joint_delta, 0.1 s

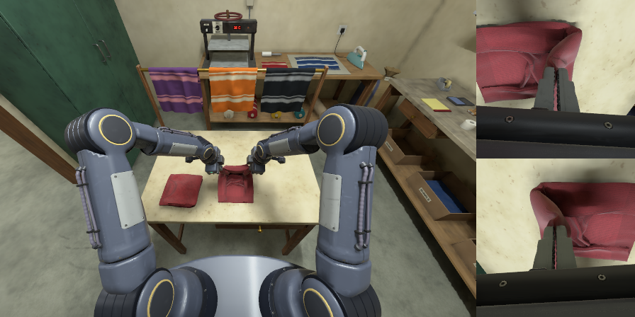R joints -16 49 -7 96 -18 20 -66, 555 -63 930, 31 21 -93, -95 2 -31, 2. L joints -2 48 9 97 -41 24 -52, 555 86 929, 30 -21 -93, 95 -1 31, 4. Torso joints 590. Base. Head 0 50. Camera 51 0 1600, 64 0 -77, 0 -100 0

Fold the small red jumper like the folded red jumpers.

R460505445500616494406498 L500500499500500499501498 B500500500 E500500
